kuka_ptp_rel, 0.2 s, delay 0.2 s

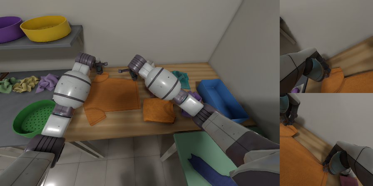R joints 61 26 -40 100 12 -84 48, 802 -124 41, 6 -1 -100, 99 -15 6, 0, tips 21 50 154, 29 66 155, 4 59 154. L joints 64 16 -30 85 11 -71 27, 908 121 61, 15 1 -99, -99 2 -15, 0, tips 20 -54 153, 32 -65 155, 5 -57 151. Torso joints 464. Base. Head -14 51. Camera 198 -18 617, 61 -15 -78, -24 -97 0

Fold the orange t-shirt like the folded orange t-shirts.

R: PTP_REL {A1 -0.48, A2 0.27, A3 -0.23, A4 1.08, A5 -1.36, A6 0.24, A7 0.65}
R: GRIP(0.6)
L: PTP_REL {A1 -1.00, A2 1.54, A3 -0.32, A4 3.44, A5 0.18, A6 0.02, A7 0.33}
